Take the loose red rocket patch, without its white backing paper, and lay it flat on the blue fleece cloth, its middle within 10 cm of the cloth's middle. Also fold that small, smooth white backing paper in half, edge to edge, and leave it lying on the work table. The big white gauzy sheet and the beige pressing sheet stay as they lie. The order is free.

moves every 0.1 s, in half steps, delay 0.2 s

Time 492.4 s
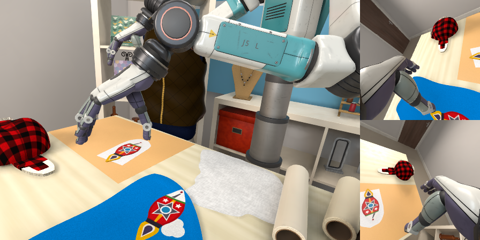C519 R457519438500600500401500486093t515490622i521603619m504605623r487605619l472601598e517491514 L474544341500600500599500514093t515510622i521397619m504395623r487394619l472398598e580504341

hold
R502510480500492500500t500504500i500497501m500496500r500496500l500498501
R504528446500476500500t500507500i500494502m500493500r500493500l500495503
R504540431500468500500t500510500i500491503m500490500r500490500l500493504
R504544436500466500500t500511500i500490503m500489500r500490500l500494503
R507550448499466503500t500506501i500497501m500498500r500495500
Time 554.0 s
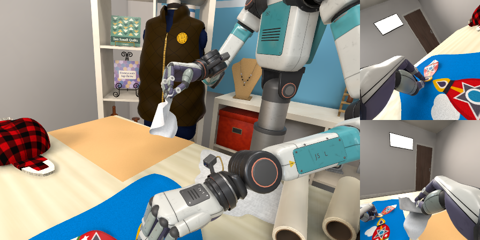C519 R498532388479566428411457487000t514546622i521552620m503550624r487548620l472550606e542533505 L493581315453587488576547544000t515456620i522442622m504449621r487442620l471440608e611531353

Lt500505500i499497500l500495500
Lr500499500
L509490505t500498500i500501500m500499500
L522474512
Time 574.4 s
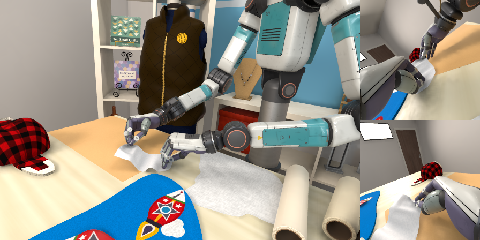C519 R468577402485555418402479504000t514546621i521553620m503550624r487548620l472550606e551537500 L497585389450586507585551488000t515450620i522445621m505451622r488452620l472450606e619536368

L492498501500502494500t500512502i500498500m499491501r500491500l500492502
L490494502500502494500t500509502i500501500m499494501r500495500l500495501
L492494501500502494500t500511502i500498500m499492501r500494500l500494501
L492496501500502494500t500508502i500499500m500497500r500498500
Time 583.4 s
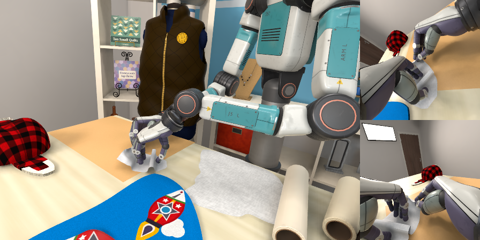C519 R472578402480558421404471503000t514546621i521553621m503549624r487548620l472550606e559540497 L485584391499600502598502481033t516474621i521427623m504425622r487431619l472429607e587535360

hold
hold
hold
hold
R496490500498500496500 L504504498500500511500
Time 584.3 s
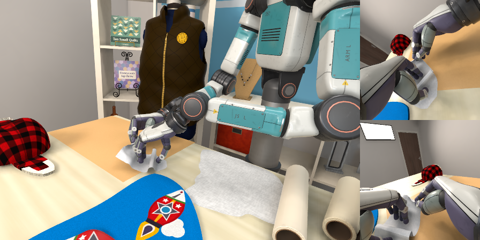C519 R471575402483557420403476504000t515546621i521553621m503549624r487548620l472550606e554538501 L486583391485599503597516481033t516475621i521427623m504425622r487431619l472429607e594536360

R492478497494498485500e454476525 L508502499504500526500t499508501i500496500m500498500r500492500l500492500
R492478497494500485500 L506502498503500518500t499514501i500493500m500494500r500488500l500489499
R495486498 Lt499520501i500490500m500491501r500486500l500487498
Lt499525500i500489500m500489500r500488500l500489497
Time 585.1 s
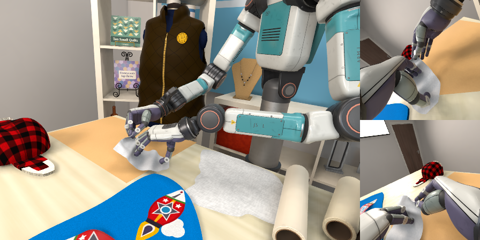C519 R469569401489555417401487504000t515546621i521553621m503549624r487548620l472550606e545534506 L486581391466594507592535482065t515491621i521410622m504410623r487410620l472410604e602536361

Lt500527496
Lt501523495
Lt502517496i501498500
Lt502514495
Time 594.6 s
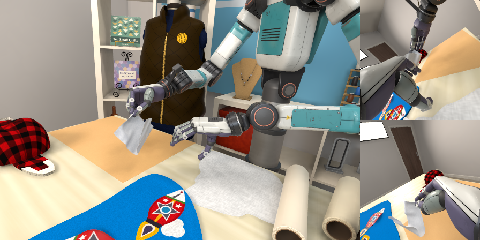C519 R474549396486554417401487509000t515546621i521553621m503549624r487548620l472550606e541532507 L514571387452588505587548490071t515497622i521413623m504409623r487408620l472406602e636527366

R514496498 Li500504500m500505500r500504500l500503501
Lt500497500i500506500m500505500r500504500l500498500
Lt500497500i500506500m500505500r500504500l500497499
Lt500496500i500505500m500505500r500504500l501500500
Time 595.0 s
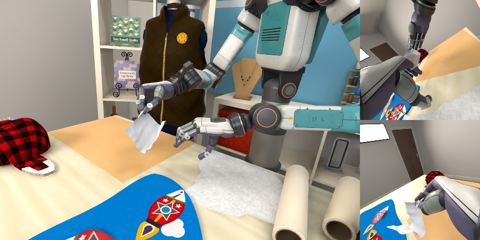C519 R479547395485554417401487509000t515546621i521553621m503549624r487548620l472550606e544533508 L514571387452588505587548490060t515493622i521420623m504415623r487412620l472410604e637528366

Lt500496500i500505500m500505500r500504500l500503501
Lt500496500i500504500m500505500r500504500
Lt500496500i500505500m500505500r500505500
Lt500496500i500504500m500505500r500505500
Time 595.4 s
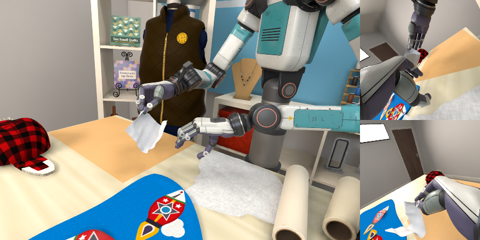C519 R479547395486554417401487508000t515546621i521553621m503549624r487548620l472550606e544533508 L514571387452588505587548490049t515488622i521426623m504421623r487417620l472411604e637528366

Li500504500m500505500r500505500
Lt500497500i500505500m500505500r500505500
Lt500497500m500505500r500505500
Lt500496500i500505500m500505500r500506500
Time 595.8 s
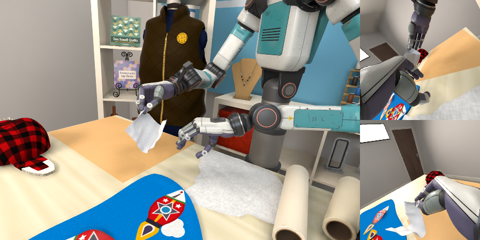C519 R479547395486554417401487508000t515546621i521553621m503549624r487548620l472550606e544533508 L514571387452588505587548490040t515484622i521432623m504428623r487423620l472411604e637528366

Lt500496500i500505500m500505500r500506500
Lt500495500i500505499m500505500r500506500l500497499
Lt500495500i500505499m500505500r500506500
Lt500495500m500505500r500506500l500497499
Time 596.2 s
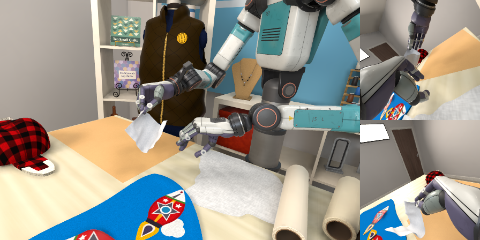C519 R479547395486554417401487508000t515546621i521553621m503549624r487548620l472550606e544533508 L514571387452588505587548490029t515480622i521438623m504434623r487430620l472411604e637528366

Lt500495500i500501500m500505500r500506500
Lt500495500m500505500r500506500
Lt500495500m500505500r500506500
Lt500495500i500502500m500505500r500506500
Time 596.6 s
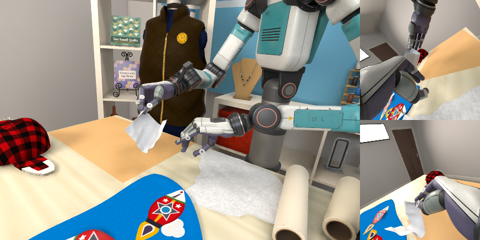C519 R479547395486554417401487508000t515546621i521553621m503549624r487548620l472550606e544533508 L514571387452588505587548490019t515474622i521440622m504440623r488438620l472408603e637528366

Lt500495500i500504499m500505500r500506500
Lt499495500m500505500r500506500
Lt499495500i500504499m500504500r500505500
Lt500495500i500501500
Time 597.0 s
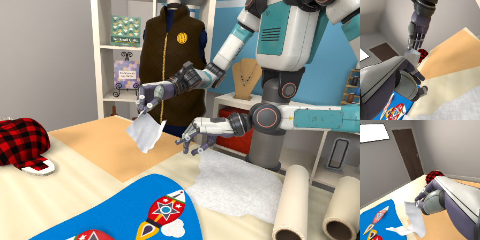C519 R479547395486554417401487508000t515546621i521553621m503549624r487548620l472550606e544533508 L514571387452588505587548490008t515468622i521444621m504446623r488445620l472408603e637528366

Lt500496500i500501500
Lt500496500i500503499
Lt500496500
Lt500495500
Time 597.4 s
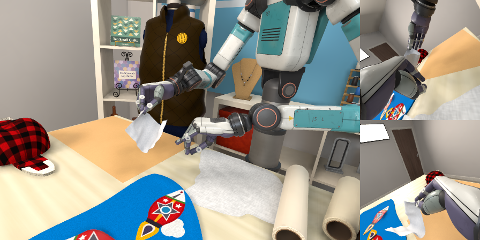C519 R479547395486554417401487508000t515546621i521553621m503549624r487548620l472550606e544533508 L514571387452588505587548490001t515463622i521446621m504448623r488448620l472408603e637528366

Lt500495500
Lt500495500
Lt501493497m500503499
Lt503480489i499509497m500507497l500501500
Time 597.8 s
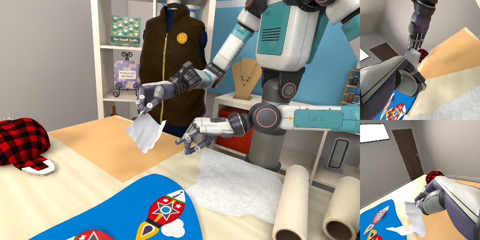C519 R479547395486554417401487508000t515546621i521553621m503549624r487548620l472550606e544533508 L514571387452588505587548490000t515458623i521447620m504448623r488448620l472408603e637528366

Lt503480489
Lt501490495i500505498m500503498l500499500
Lt500501500i501500500m500499500l500496498
hold
Ll500499499
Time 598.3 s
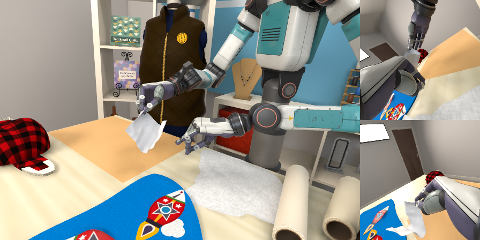C519 R479547395486554417401487508000t515546621i521553621m503549624r487548620l472550606e544533508 L514571387452588505587548490000t515456621i521447621m504450622r488448620l472408603e637528366

Lm500501500
Ll500499499
Lt500498499l500495498
Lt501497499i499501500l500493497
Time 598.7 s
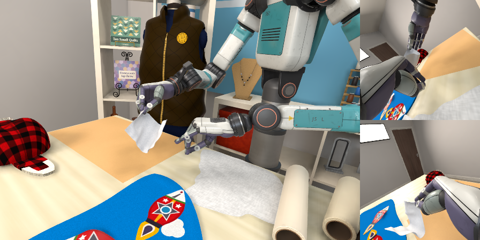C519 R479547395486554417401487508000t515546621i521553621m503549624r487548620l472550606e544533508 L514571387452588505587548490000t515457621i521446621m504450622r488448620l472406602e637528366

hold
Ll500498499
hold
hold
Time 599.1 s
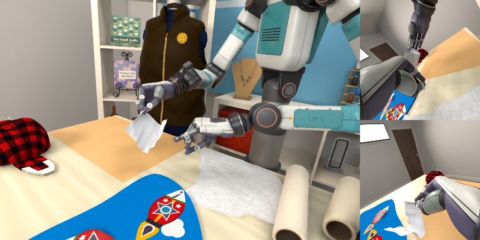C519 R479547395486554417401487508000t515546621i521553621m503549624r487548620l472550606e544533508 L514571387452588505587548490000t515457621i521446621m504450622r488448620l472399599e637528366

hold
hold
hold
hold
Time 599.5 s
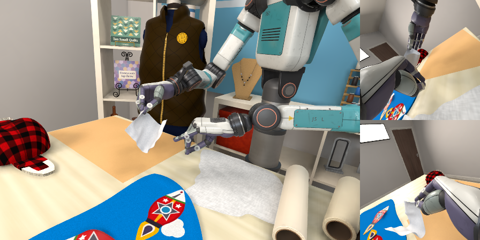C519 R479547395486554417401487508000t515546621i521553621m503549624r487548620l472550606e544533508 L514571387452588505587548490000t515457621i521446621m504450622r488448620l472399599e637528366

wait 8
R512518502499498503500 L503474501500500494500
R521536504498494505500 L503450501500502489500
R526542506499492507500 L502446499499502487500
R528536506499492507500 L502454499499502487500
R533532506498492505500 L500466500499502487500
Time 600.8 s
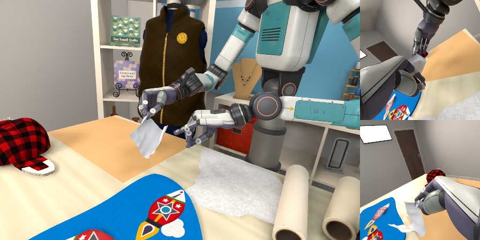C519 R483554396487553416401483505000t515546621i521553621m503549624r487548620l472550606e549535509 L514564387458591505590542490000t515457621i521446621m504450622r488448620l472399599e635526362

R540528507496490506500e532508515 L500478500497502488500
R551522509496490506500e538508519 L499490503498502490500
R558516511498492505500e547510520 L497498503500504494500
R555514508498492505500e547510515 L497500503500504496500
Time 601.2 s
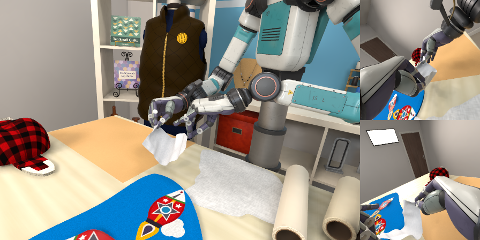C519 R492560398491550414402479498000t514546621i521553621m503549624r487548620l472550606e557537512 L514559387467594504593534488000t515457621i521446621m504450622r488448620l472399599e631526357

R548516506498492505500e543508510 L495502504498504496500
R530518505498494505500 L493508505498504496500
R512524504499498503500 L493516505500504496500
R504530500 L493522505500506496500
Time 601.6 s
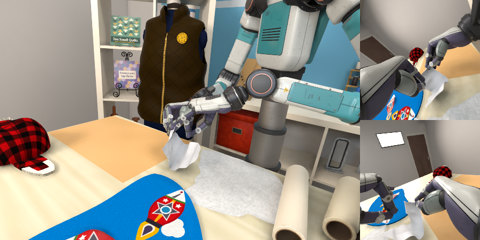C519 R502563400493549413403475493000t514546621i521553621m503549624r487548620l472550606e566539515 L514560388470595505594530485000t515457621i521446621m504450622r488448620l472399599e628526355

R502530499 L495526504498506496500
R502520499 L497516503
hold
hold
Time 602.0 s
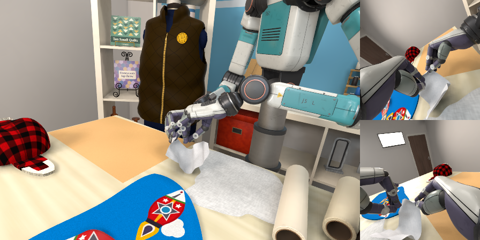C519 R502569400493549413403475493000t514546621i521553621m503549624r487548620l472550606e571541512 L512564389473596505594528481000t515457621i521446621m504450622r488448620l472399599e626526353

L502500499
hold
hold
hold
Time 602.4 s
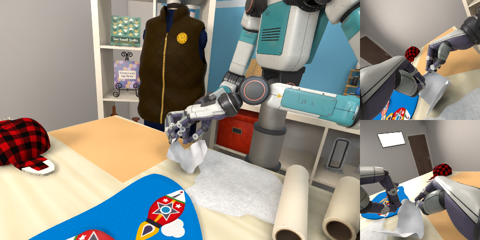C519 R502569399493549413403475494000t514546621i521553621m503549624r487548620l472550606e571541512 L513564389473596505594528481000t515457621i521446621m504450622r488448620l472399599e626526353

hold
hold
hold
hold
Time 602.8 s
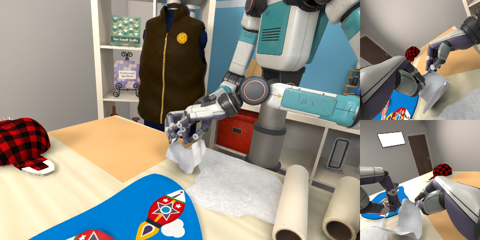C519 R502569399493549413403475494000t514547621i521553621m503549624r487548620l472550606e571541512 L513564388473596505594528481000t515457621i521446621m504450622r488448620l472399599e626526353

hold
hold
hold
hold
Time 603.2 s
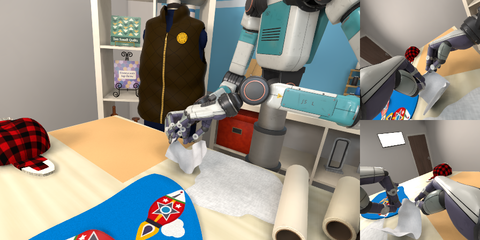C519 R502569399493549413403475494000t514547621i521553621m503549624r487548620l472550606e571541512 L513564388473596505594528481000t515457621i521446621m504450622r488448620l472399599e626526353

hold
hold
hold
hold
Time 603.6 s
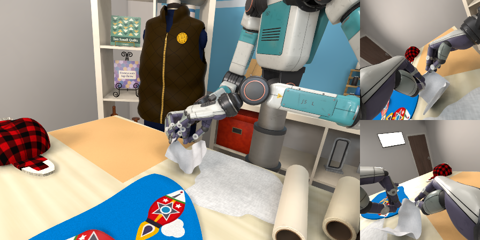C519 R502569399493549413403475494000t514547621i521553621m503549624r487548620l472550606e571541512 L513564388473596505594528481000t515457621i521446621m504450622r488448620l472399599e626526353

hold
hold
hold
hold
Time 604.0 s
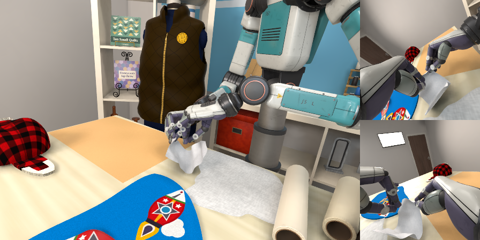C519 R502569399493549413403475494000t514547621i521553621m503549624r487548620l472550606e571541512 L513564388473596505594528481000t515457621i521446621m504450622r488448620l472399599e626526353

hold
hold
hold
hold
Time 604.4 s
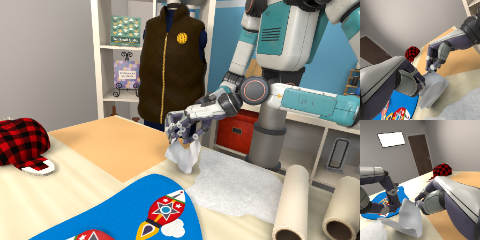C519 R502569399493549413403475494000t514547621i521553621m503549624r487548620l472550606e571541512 L513564388473596505594528481000t515457621i521446621m504450622r488448620l472399599e626526353

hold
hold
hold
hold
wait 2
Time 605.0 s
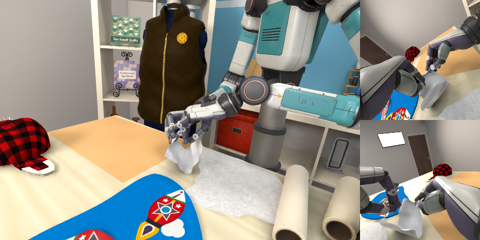C519 R502569399493549413403475494000t514547621i521553621m503549624r487548620l472550606e571541512 L513564388473596505594528481000t515457621i521446621m504450622r488448620l472399599e626526353

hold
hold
L501500502500498500500
L503510507501494497500t500499500m500499500r500499500l499504502
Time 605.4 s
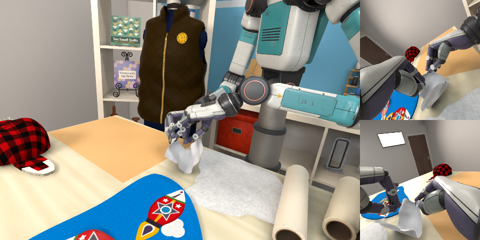C519 R502569399493549413403475494000t514547621i521553621m503549624r487548620l472550606e571541512 L513564388473596505594528481000t515457621i521446621m504450622r488448620l472399599e626526353

L505518511501490497500t500503500i500498500m500495500r500496500l499519508
L505524511501486497500t500507501i500495502m500491501r500494499l500532509
L505526511501486497500t500501501i501501500m500500501r500502500l500510504
L505526511501488497500t500498501i501504499m500505500r500505500l501487495
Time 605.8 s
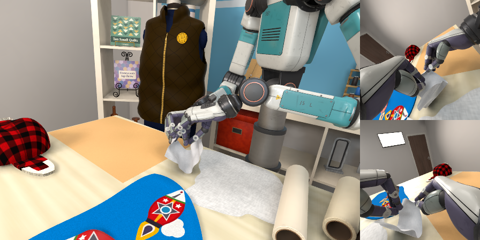C519 R502569399493549413403475494000t514547621i521553621m503549624r487548620l472550606e571541512 L513567390474596505595527487000t515459621i521445621m504447623r488446620l471410604e627530361

L506526508501490497500t500496500i500504499m500506500r500505500l501482495
L505528507499492498500t500495499i500505498m500506499r500505500l501492497
L504526505499492498500t500495500i500505499l501504501
L502516504i500504499r500503500l501503501
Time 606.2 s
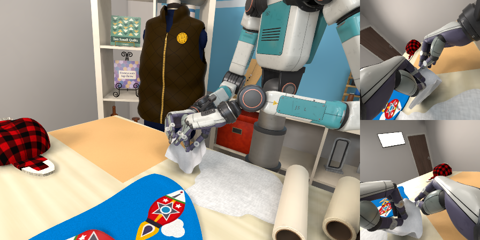C519 R502569399493549413403475494000t514547621i521553621m503549624r487548620l472550606e571541512 L514573392475597503597525496000t515459622i521447621m504450623r487449620l471406603e629533370

Lt500494499i500502499l501500500
L500498500t501494497i499503499m501503499l500499500
Lt503480490i498510496m501507497l500503501
Lt505467479i498518491m502511494l500507502
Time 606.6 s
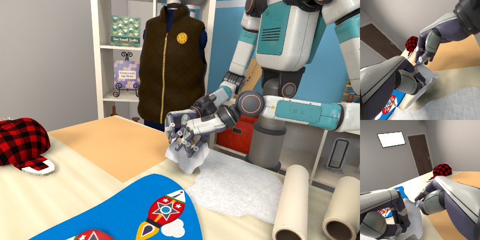C519 R502569399493549413403475494000t514547621i521553621m503549624r487548620l472550606e571541512 L514576393476597502597524498000t515458623i522448620m503451623r487452620l473409603e630533373

Lt508458469i498524487m502514491l500509503
Lm502513492l500510503
Lt509462471m503512493l500510502
Lt509463472l500511501
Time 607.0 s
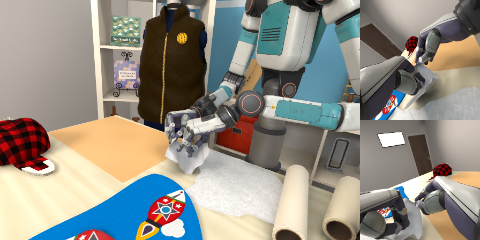C519 R502569399493549413403475494000t514547621i521553621m503549624r487548620l472550606e571541512 L514576393476597502597524498000t513452621i521449620m503453622r487452620l472418606e630533372

Ll500511501
Ll500511500
Ll500511500
Ll500511500
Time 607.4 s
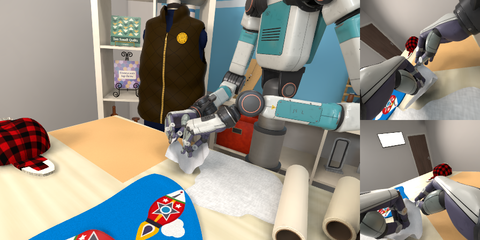C519 R502569399493549413403475494000t514547621i521553621m503549624r487548620l472550606e571541512 L514576393476597502597524498000t514452621i521449620m504453623r487452620l472432608e630533372

Ll500511499
Ll500511499
Ll500508499
hold
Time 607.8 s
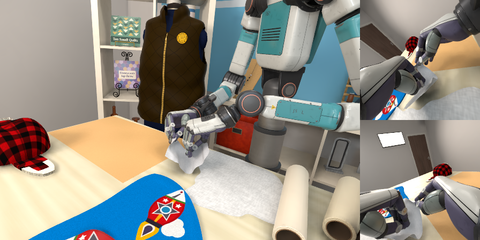C519 R502569399493549413403475494000t514547621i521553621m503549624r487548620l472550606e571541512 L514576393476597502597524498000t514452621i521449620m504453623r487452620l472445607e630533372

hold
hold
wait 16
R496496502 L497508497500500504500
R493494505 L494516496500500511500
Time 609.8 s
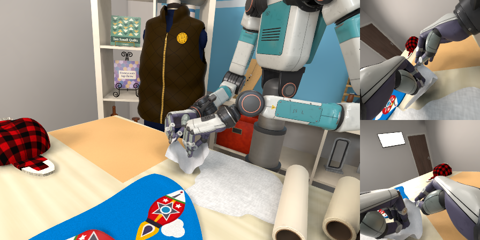C519 R502569400493549413403475494000t514547621i521553621m503549624r487548620l472550606e571541512 L514576393476597502597524498000t514452621i521449620m504453623r487452620l472450606e630533372

R492494506 L492520497502500514500
R491496504 L492518497502500514500
R491496504 L492516497500500511500
R492496506 L493516499499500509500
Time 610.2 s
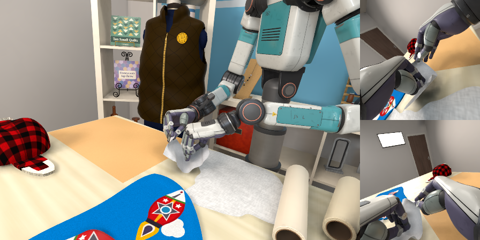C519 R501568400493549413403475494000t514547621i521553621m503549624r487548620l472550606e569540513 L512580392467594503594533498000t514452621i521449620m504453623r487452620l472450606e631533374

R492494506499500498500 L489516500499500509500
R493494503 L490516502499500509500
R494496502 L494510500500500506500
hold
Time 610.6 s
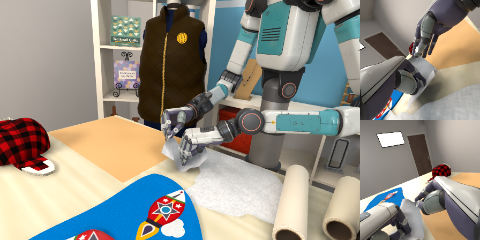C519 R499567401494549413403476494000t514547621i521553621m503549624r487548620l472550606e566539514 L510583392461592503592539498000t514452621i521449620m504453623r487452620l472450606e630534377

hold
hold
hold
hold
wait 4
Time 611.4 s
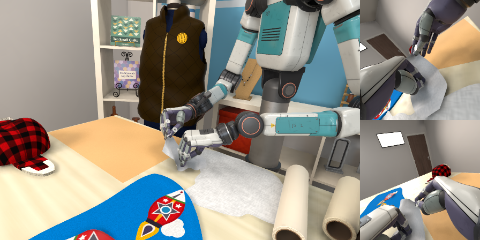C519 R498567402494548413403476494000t514547621i521553621m503549624r487548620l472550606e566539514 L510584392460591503591540498000t514452621i521449620m504453623r487452620l472450606e630534377

hold
hold
hold
hold
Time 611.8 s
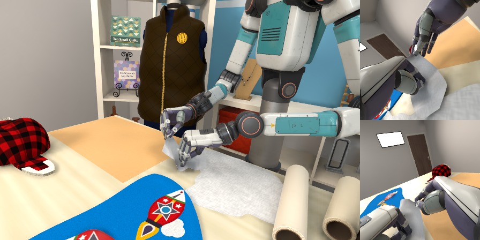C519 R498567402494548413403476494000t514547621i521553621m503549624r487548620l472550606e566539514 L510584392460591503591540498000t514452621i521449620m504453623r487452620l472450606e630534377

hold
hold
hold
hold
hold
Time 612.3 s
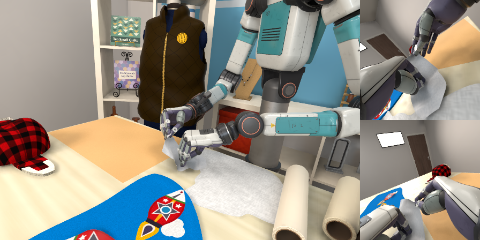C519 R498567402494548413403476494000t514547621i521553621m503549624r487548620l472550606e566539514 L510584392460591503591540498000t514452621i521449620m504453623r487452620l472450606e630534377

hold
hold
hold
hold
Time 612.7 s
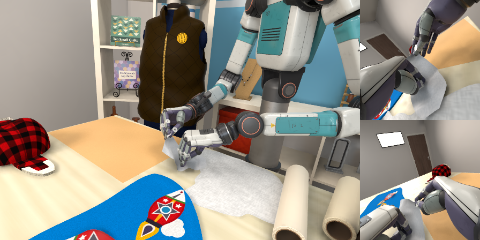C519 R498567402494548413403476494000t514547621i521553621m503549624r487548620l472550606e566539514 L510584392460591503591540498000t514452621i521449620m504453623r487452620l472450606e630534377

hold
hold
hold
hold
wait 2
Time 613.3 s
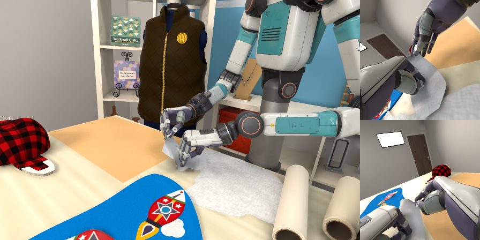C519 R498567402494548413403476494000t514547621i521553621m503549624r487548620l472550606e566539514 L510584392460591503591540498000t514452621i521449620m504453623r487452620l472450606e630534377

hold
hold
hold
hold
